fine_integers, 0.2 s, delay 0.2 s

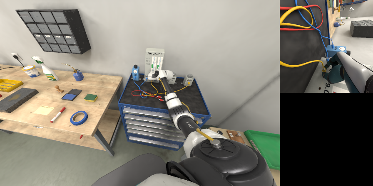R 668 -464 51, 60 -43 -67, 58 81 0, 0, tips 15 36 124, 17 57 125, 7 45 63, -10 43 56, -22 42 51. Base. Camera 64 -39 574, 65 -32 -69, -44 -90 0
66796,-46441,5126,7165,22181,-3131,33,1465,3560,12402,1664,5709,12476,681,4476,6294,-973,4339,5592,-2217,4158,5061,0,0,0

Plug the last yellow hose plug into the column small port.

67752,-47336,5231,6936,22142,-3078,0,1868,6843,10795,2270,2565,10716,672,4493,6347,-980,4352,5581,-2123,4079,5138,5,-12,-2
